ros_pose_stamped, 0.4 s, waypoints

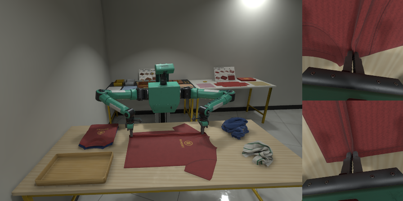R 474 -321 33, 0 0 -100, 100 0 0, 5. L 475 299 31, 1 0 -100, -100 0 -1, 4. Base. Camera 1690 -150 797, -94 1 -35, 2 100 -3
right_pose: {position: {x: 0.4736, y: -0.3206, z: 0.0329}, orientation: {x: -0.708, y: -0.706, z: -0.001, w: 0.001}}
right_gripper: {position: 0.0047}
left_pose: {position: {x: 0.4753, y: 0.2992, z: 0.0307}, orientation: {x: -0.709, y: 0.706, z: -0.001, w: 0.003}}
left_gripper: {position: 0.0042}
base: {forward: 0.0000, left: 0.0000, turn_left: 0.000}

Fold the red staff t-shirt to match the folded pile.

right_pose: {position: {x: 0.5103, y: -0.3212, z: 0.0878}, orientation: {x: -0.707, y: -0.708, z: -0.003, w: -0.001}}
right_gripper: {position: 0.0000}
left_pose: {position: {x: 0.5106, y: 0.3007, z: 0.0877}, orientation: {x: -0.710, y: 0.704, z: 0.003, w: 0.002}}
left_gripper: {position: 0.0056}
base: {forward: 0.0006, left: -0.0004, turn_left: 0.000}
